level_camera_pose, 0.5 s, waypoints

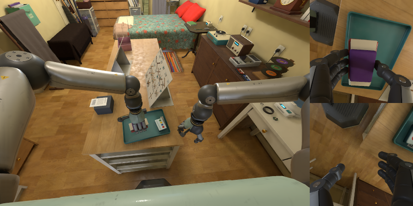R 193 619 275, 0 100 -1, -67 0 74, 74, tips 0 -47 145, 23 45 147, 0 45 147, -23 45 147. L -97 608 335, -1 100 1, -35 -1 94, 52, tips 0 35 145, 23 -35 147, 0 -35 147, -23 -35 147. Base. Head -5 50. Camera 1534, 0 77 64, 100 0 0
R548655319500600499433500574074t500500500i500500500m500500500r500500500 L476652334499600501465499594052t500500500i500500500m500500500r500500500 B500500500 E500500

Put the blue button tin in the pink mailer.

R515654340500600499456501590101t500487500i500514500m500513500r500514500 L462647324499600500419499559037t500487497i500509498m500508499r500508499
